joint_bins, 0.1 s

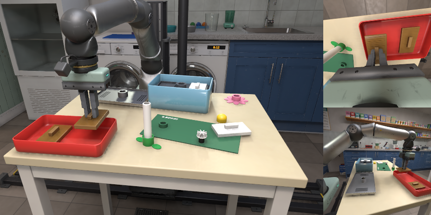R joints -5 45 -20 54 14 83 -12, 689 -47 87, 0 0 -100, 1 -100 0, 11. Torso joints 321. Camera 1230 224 360, -90 -13 -41, -14 99 -1

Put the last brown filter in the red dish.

128 130 129 135 128 119 127 0 128
